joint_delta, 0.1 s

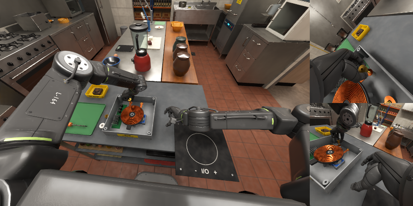R joints 78 46 -104 135 27 -57 107, 403 -25 153, -6 43 -90, 99 16 1, 40, tips 12 3 105, 13 75 105, 5 36 62, -8 34 55, -17 33 50. L joints 97 18 -136 76 83 -78 144, 570 225 78, 0 0 -100, -13 -99 0, 16, tips 13 -25 104, 20 -53 105, 4 -55 105, -9 -36 47, -18 -35 43. Torso joints 819. Base. Head 6 52. Camera 130 8 623, 62 6 -78, 10 -99 0

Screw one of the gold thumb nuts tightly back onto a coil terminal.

R500500500500500500500499t500501500i500500500m500500499r500500500l500500500 L498500499500498503502485t502480493i498510497m500510496r500500500l500500500 B500500500
